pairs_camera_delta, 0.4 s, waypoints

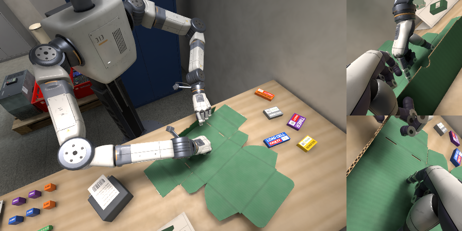R 121 162 760, 10 57 82, 82 -51 26, 74, tips 15 -16 121, 15 104 124, 6 43 75, -10 40 67, -21 39 60. L 128 35 785, 14 87 46, -5 -46 89, 26, tips 17 -18 106, 16 -76 107, 6 -44 74, -10 -40 66, -22 -39 60. Base. Camera 726, -11 -60 -79

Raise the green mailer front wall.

R: position x=-1 y=+11 z=+11 rotation rx=-0.2 ry=-1.3 rz=-0.4 grip=-14 thumb thumb_x=-2 thumb_y=+8 thumb_z=+2 index index_x=+1 index_y=-13 index_z=+3 middle middle_x=+0 middle_y=+1 middle_z=+0 ring ring_x=+0 ring_y=+0 ring_z=+0 little little_x=+0 little_y=+0 little_z=+0 | L: position x=+34 y=+37 z=-4 rotation rx=+9.9 ry=-4.5 rz=-3.1 grip=-1 thumb thumb_x=-2 thumb_y=-2 thumb_z=+0 index index_x=+0 index_y=-1 index_z=+0 middle middle_x=+0 middle_y=+0 middle_z=+0 ring ring_x=+0 ring_y=+0 ring_z=+0 little little_x=+1 little_y=+0 little_z=+0 | base forward=+0 left=+0 turn_left=+0.0
